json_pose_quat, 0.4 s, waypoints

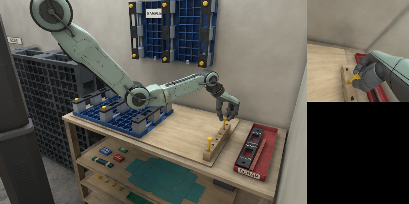R 774 -170 922, 0 0 -100, 95 -32 0, 15, tips 19 37 149, 31 71 151, 8 72 150, -13 48 80. Base. Camera -75 -790 1447, 51 76 -40, 83 -56 -3
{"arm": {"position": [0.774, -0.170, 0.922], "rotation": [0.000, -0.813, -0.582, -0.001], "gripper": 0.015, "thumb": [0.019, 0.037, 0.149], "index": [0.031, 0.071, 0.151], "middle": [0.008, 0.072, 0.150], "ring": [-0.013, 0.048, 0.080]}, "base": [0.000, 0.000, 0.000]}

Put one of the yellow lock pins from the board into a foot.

{"arm": {"position": [0.774, -0.170, 0.926], "gripper": 0.000, "thumb": [0.023, 0.066, 0.137], "index": [0.028, 0.055, 0.144], "middle": [0.007, 0.056, 0.143], "ring": [-0.013, 0.048, 0.075]}}
